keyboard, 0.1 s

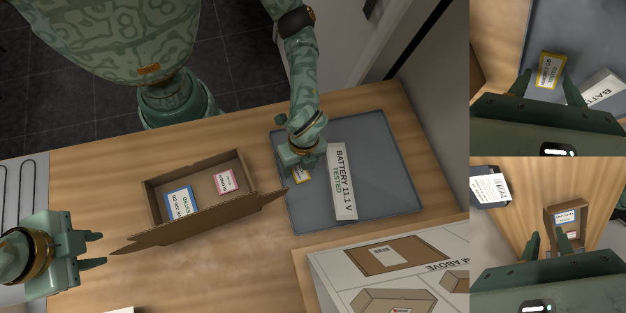R -273 509 13, 17 98 7, -33 -1 95, 33. L 130 753 226, 7 98 -19, 94 0 34, 63. Base. Camera 1578, -6 94 33, 100 6 0

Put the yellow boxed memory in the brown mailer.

L> f1
